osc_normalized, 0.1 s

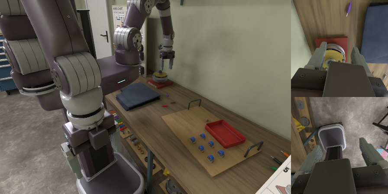R 376 -170 236, 0 0 -100, 0 -100 0, 94. L -6 584 186, 1 -1 -100, -40 -91 0, 62. Base. Camera 627 -252 555, -61 60 -51, 70 72 1

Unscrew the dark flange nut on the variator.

[-0.002, 0.000, 0.001, 0.000, 0.000, 0.000, -1.00, -0.116, 0.087, -0.016, 0.002, -0.001, -0.023, -0.32, 0.000, 0.000, 0.000]
